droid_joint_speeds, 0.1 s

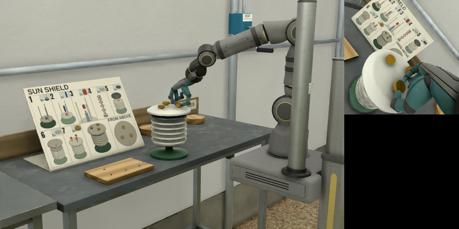R joints -13 -11 21 122 -19 37 39, 396 193 1026, -2 0 -100, 99 13 -2, 11, tips 14 23 90, 15 56 91, 6 37 53. Torso joints 516. Base. Camera -687 1349 1355, 68 -70 -22, -72 -70 0

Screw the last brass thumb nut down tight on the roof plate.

[0.06, 0.69, 0.66, -0.64, -0.87, 1.62, 2.60, 1.00, 0.000, 0.000, 0.000, 0.000, 0.000, 0.000, 0.000, 0.000, 0.000, 0.000, 0.000, 0.000, 0.00]
